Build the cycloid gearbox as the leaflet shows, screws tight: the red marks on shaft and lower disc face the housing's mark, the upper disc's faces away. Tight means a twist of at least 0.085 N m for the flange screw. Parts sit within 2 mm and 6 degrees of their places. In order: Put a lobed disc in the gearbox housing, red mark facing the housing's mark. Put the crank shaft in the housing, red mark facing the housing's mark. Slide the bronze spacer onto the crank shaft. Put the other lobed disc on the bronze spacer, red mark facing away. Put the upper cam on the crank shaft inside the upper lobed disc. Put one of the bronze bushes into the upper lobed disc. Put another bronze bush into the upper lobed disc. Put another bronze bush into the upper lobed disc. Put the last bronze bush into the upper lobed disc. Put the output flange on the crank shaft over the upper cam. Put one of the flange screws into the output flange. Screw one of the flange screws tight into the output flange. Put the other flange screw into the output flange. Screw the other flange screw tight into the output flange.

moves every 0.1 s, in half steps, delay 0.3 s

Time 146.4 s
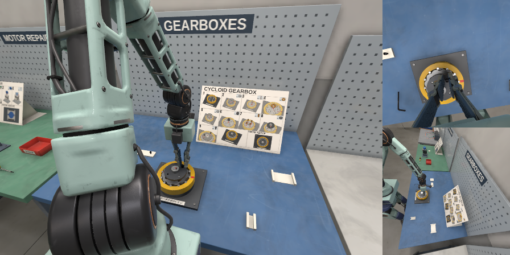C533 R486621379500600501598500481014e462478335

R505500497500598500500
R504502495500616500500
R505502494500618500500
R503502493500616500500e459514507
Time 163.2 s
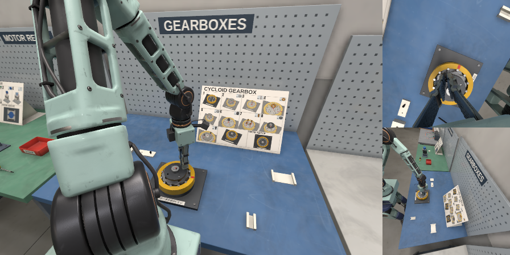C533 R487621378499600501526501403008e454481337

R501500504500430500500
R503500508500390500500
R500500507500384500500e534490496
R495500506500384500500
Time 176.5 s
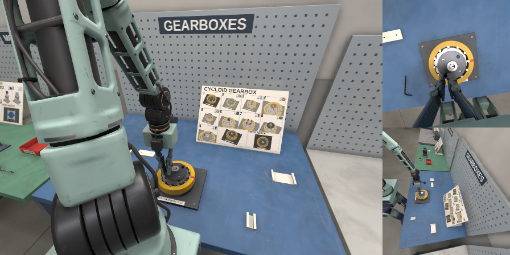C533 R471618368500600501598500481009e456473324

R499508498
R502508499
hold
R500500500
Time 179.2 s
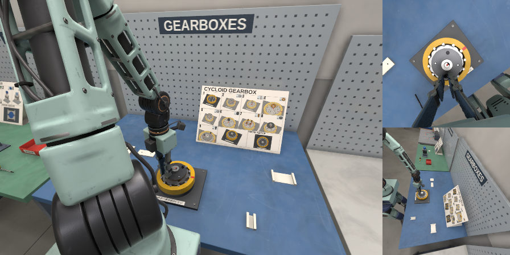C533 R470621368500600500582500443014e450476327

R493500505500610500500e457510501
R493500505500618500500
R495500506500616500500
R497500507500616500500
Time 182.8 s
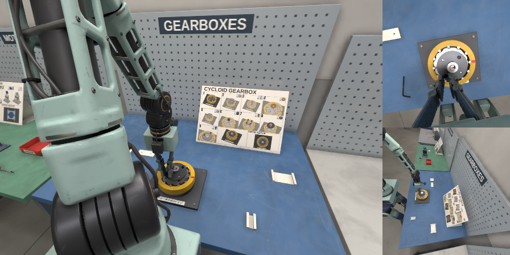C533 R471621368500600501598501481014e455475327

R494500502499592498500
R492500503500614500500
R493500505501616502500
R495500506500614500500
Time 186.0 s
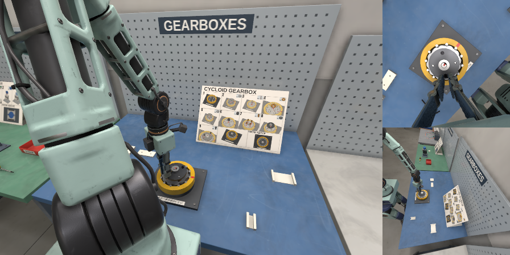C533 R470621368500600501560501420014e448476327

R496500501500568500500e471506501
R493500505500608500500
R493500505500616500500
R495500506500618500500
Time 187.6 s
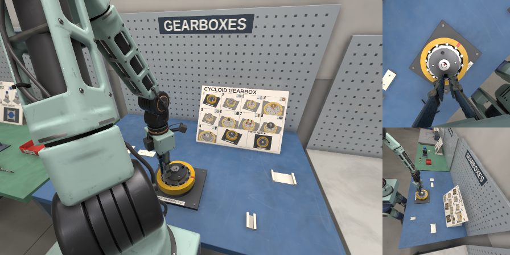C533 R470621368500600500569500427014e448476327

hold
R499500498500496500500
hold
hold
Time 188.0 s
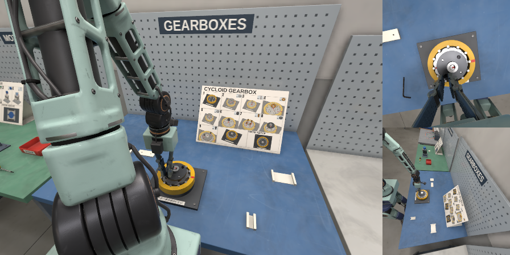C533 R471621368500600501598500481014e455475327

R498500501500550500486
R495500503500598500500
R493502505500616500500
R493502505500614500500
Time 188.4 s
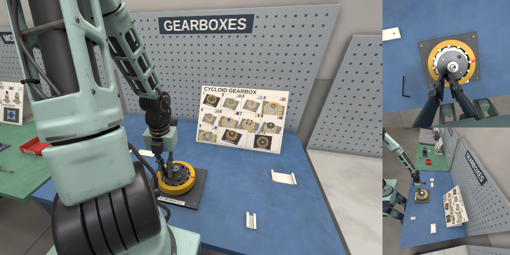C533 R471621368500600501597500478014e455475326

R495502506500614500500e453514506
R497502507500618500500e449518507
R499502508500616500500
R499502506500600500510
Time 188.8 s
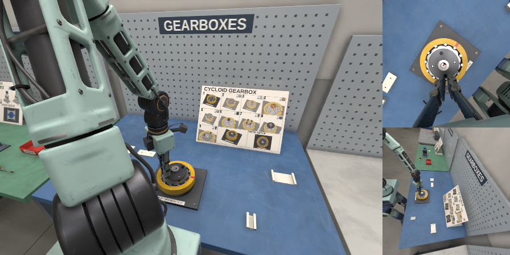C533 R470621369500600500547500412008e448477327

R498502501502520499506
R499502496502432499500
R500502493501390502500e544482496
R503500493500382503500
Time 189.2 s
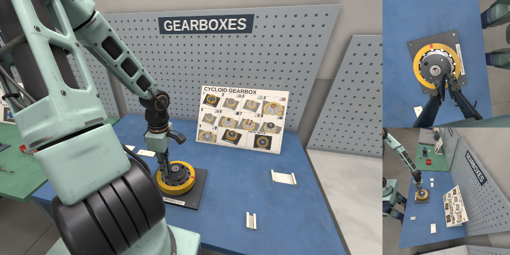C533 R469621370500600500475500403011e438480328

R503498493500382500500
R505498494500382500500
R507500495500384500500
R506500498500400500486
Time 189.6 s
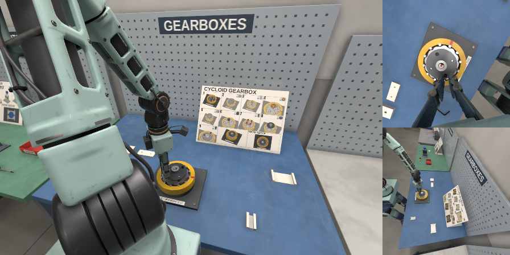C533 R470621369499600500550501414014e445477328

R500500500500480500500
R496500501500568500500
R493500505500608500500e455510502
R493500505500616500500
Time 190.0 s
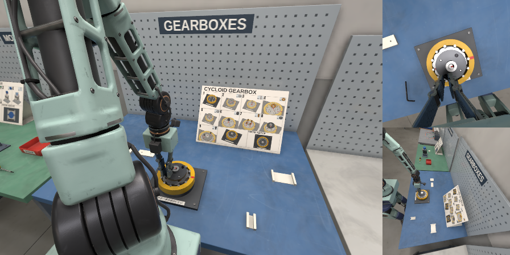C533 R471621368500600501595500470010e454475327

R495500506500616500500
R497500507500614500500
R497500507500616500500
R499500506500602500510
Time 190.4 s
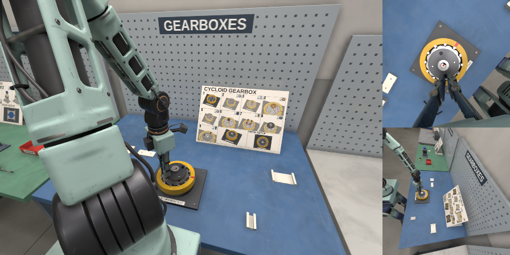C533 R470621369500600500546500411009e447477327

R498500501500520500505
R499500496502432499500e521490495
R503500493502390499500
R503500493500382500500
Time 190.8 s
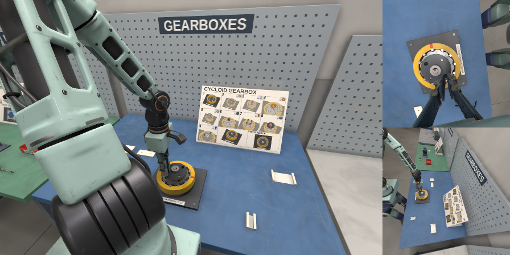C533 R469621370499600500475500403010e438480329

R503500493500384500500
R505500494500384500500
R507500495498384501500
R506500498498398501486
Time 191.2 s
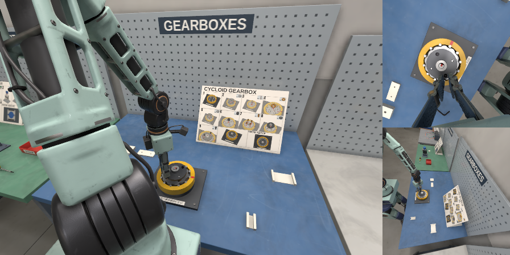C533 R469621369500600501541500409014e445477328

R501500502500480500500e502500499
R496500501500568500500
R492500503500610500500
R493500505500618500500
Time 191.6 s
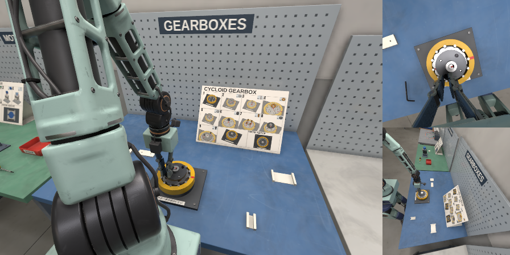C533 R471621368500600500596500471011e455475327

R495500506500616500500e451514503
R495500506500618500500
R497500507500618500500
R499500506500600500510
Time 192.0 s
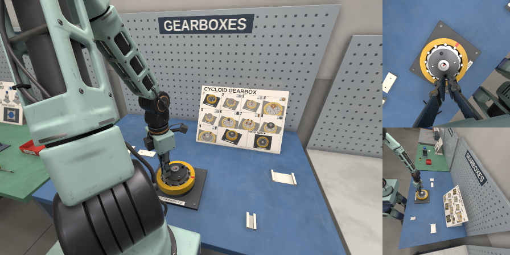C533 R470621369500600500547500412008e448477327

R498500501502518499506
R498500497502432499500
R501500492500392500500
R504500492500384500500e542484497
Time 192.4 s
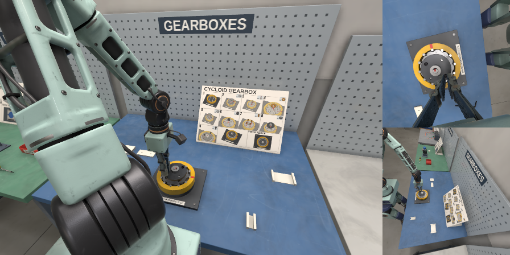C533 R469621370499600500475500403011e438480329

R503500493500382500500e539488497
R504500495500382500500
R507500495500384500500
R508500497500394500500
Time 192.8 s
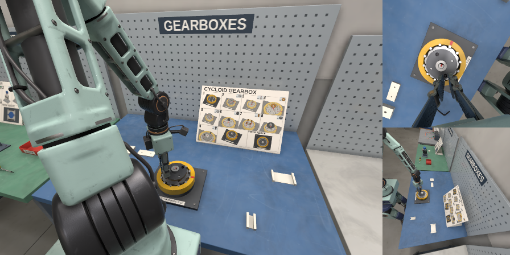C533 R470621368500600501551501414014e445477327

R503500498500434500500
R500500500500476500500
hold
R500500500
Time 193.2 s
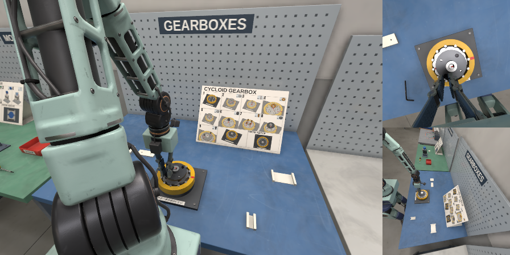C533 R471621368500600501597500477014e454475327

R500500500500508500486
R498500501500548500500
R495500503498592501500
R493500505500614500500e453512504
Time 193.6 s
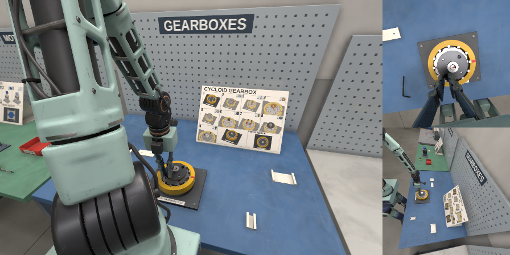C533 R471621368500600501598500481014e455475327

R493500505500616500500
R495500506500614500500
R497500507500614500500
R497500507500616500500
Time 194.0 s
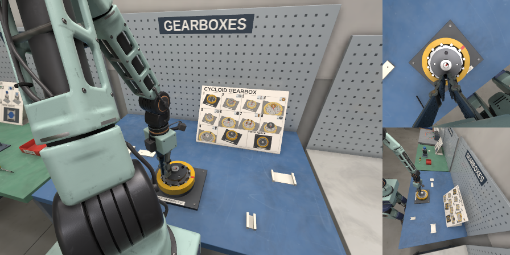C533 R470621368500600500564500423009e449476327

R499500506502600499510
R498500501502520499505e486504498
R499500496500432500500
R503500493500390500500
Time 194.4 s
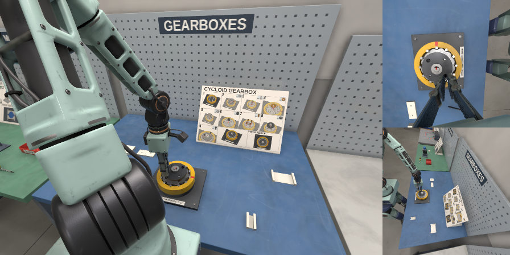C533 R469621370499600500484500401009e440479328

R504500492500384500500
R504500492500384500500
R504500495500384500500
R505500497500384500500e535490497
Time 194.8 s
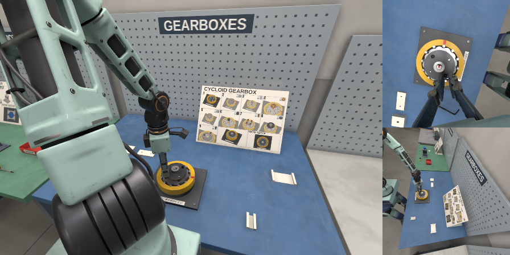C533 R469621369500600500531501405014e443478328

R506498498500400500486
R502498499500482500500
R497500502500568500500
R493500505500608500500
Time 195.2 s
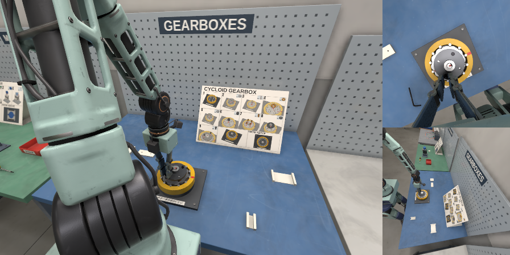C533 R471621368500600501592500462014e452475327

R493500505500616500500
R495500506500618500500e452516505
R496500505500616500500e450518506
R497500507500616500500
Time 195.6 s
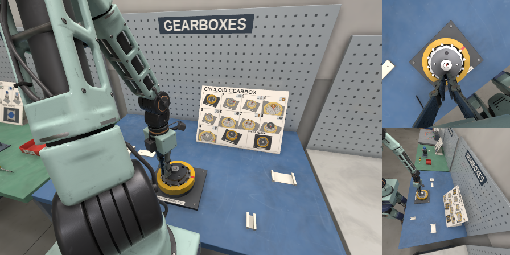C533 R470621368500600501565500424008e450476327

R499500506500600500510
R498500501500520500506
R499500496500432500500
R503500493500390500500e541482493
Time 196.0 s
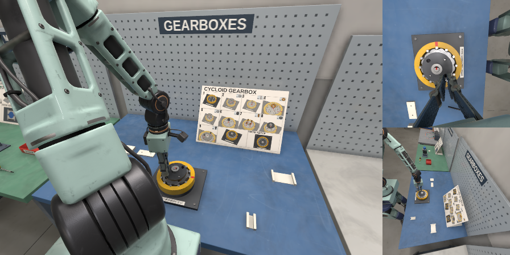C533 R469621370500600500484500401008e440479328

R503500493500384500500
R503500493500384500500
R505500494501384502500
R507500495501384502500e539490499
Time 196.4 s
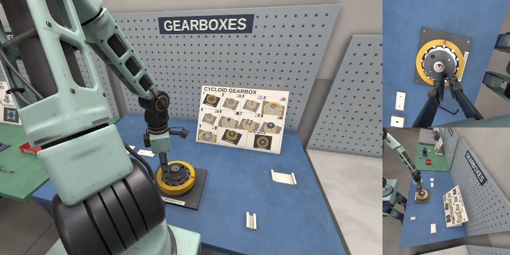C533 R469621369500600500532500405014e443478328

R506500498500402500486
R500500500500482500500
R497500502500566500500
R493500505500610500500
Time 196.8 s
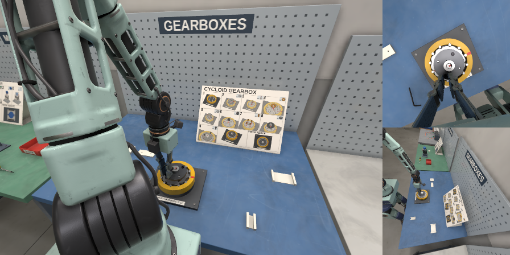C533 R471621368500600501588501453014e452475327

R493498505500618500500
R495498506500616500500
R497498507500616500500
R500498507500616500500e448520503
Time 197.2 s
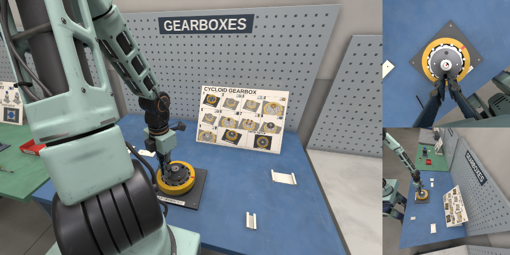C533 R470621368500600500573500431009e449476327

R499498506502600499510
R500498500502520499505
R501500494500432500500
R503502493500390500500
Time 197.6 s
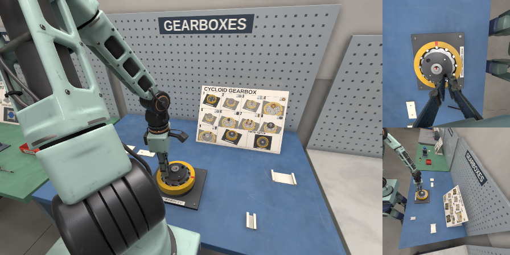C533 R469621370499600500495500400009e440480328

R503500493502382499500
R503500493500382500500
R505500494500384500500
R505500497500384500500e535490497
